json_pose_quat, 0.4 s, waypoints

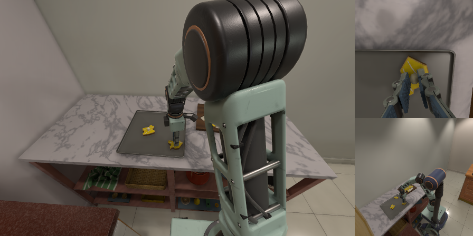R 426 175 42, 1 0 -100, -97 -25 -1, 16. Base. Camera 3 140 583, 74 5 -67, 6 -100 0
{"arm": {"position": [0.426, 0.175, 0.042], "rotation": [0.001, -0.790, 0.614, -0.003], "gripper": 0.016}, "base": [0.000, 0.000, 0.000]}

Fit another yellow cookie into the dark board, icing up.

{"arm": {"position": [0.426, 0.175, 0.049], "rotation": [-0.001, -0.789, 0.614, -0.006], "gripper": 0.015}}
